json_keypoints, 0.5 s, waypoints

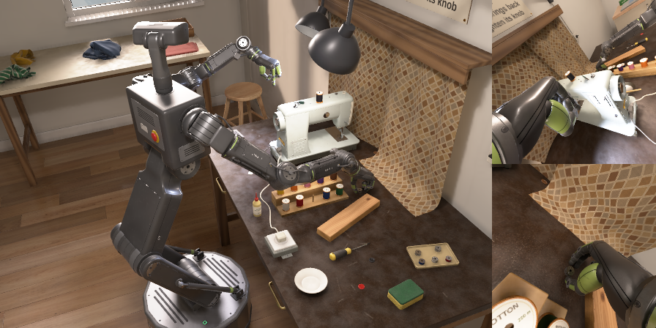R 617 -441 14, -1 1 -100, 96 -27 -1, 25, tips 16 27 123, 23 68 124, 6 68 124, -10 40 65, -21 39 59. L 603 71 341, 8 -30 -95, -30 90 -31, 0, tips 21 -44 81, 18 -46 124, 6 -43 74, -10 -40 66, -22 -38 60. Base. Camera -643 -1346 1214, 49 66 -57, 77 -63 -6
{"right": {"points": [618.0, -442.0, 133.7, 595.4, -434.7, 13.9, 639.2, -447.2, 13.6], "thumb": [15.6, 27.5, 123.3], "index": [23.4, 67.7, 124.4], "middle": [6.3, 68.2, 124.3], "ring": [-9.8, 40.1, 65.1], "little": [-21.4, 39.2, 58.6]}, "left": {"points": [593.2, 106.7, 454.8, 599.6, 79.5, 337.7, 605.7, 61.5, 343.9], "thumb": [21.2, -43.9, 80.5], "index": [17.8, -46.4, 124.1], "middle": [6.1, -43.4, 74.0], "ring": [-10.1, -40.4, 65.9], "little": [-22.3, -38.4, 60.1]}, "base": [0.0, 0.0, 0.000]}

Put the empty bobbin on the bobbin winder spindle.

{"right": {"points": [617.7, -441.7, 133.7, 590.0, -433.0, 13.9, 643.7, -448.3, 13.4], "thumb": [14.9, 21.6, 124.5], "index": [24.3, 72.4, 125.7], "middle": [6.3, 71.1, 125.1], "ring": [-9.9, 40.3, 66.5], "little": [-21.4, 39.3, 60.0]}, "left": {"points": [593.5, 107.0, 454.6, 599.9, 79.8, 337.5, 605.9, 61.7, 343.7], "thumb": [21.2, -44.0, 80.6], "index": [17.6, -47.5, 124.2], "middle": [6.2, -43.9, 74.2], "ring": [-10.1, -40.4, 65.8], "little": [-22.3, -38.4, 60.0]}}
